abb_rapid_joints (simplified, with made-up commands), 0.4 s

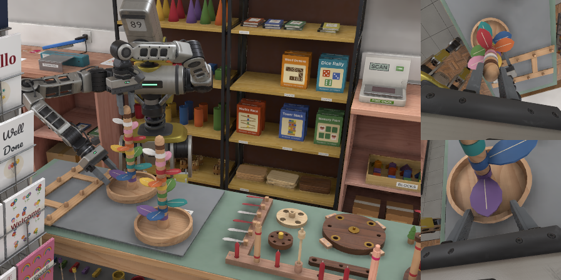R joints 96 56 -120 111 -65 23 -39, 442 -110 917, 23 69 -68, 95 -32 0, 69. L joints 127 -3 -106 53 -50 99 89, 467 -32 1193, 1 0 -100, 57 -82 0, 28. Torso joints 414. Base. Camera 2018 258 1800, -91 0 -42, 0 100 0
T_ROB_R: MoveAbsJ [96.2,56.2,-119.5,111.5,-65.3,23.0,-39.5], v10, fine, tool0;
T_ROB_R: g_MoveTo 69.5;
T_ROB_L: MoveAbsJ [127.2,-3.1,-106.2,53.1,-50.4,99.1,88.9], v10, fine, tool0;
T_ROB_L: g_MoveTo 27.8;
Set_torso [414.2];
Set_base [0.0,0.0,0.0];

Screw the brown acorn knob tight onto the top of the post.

T_ROB_R: MoveAbsJ [96.1,55.8,-120.2,111.1,-66.1,23.0,-39.2], v20, fine, tool0;
T_ROB_L: MoveAbsJ [124.2,-1.9,-100.6,53.8,-55.8,100.6,39.8], v60, fine, tool0;
T_ROB_L: g_MoveTo 0.0;
Set_torso [413.2];
Set_base [-0.1,0.0,0.0];
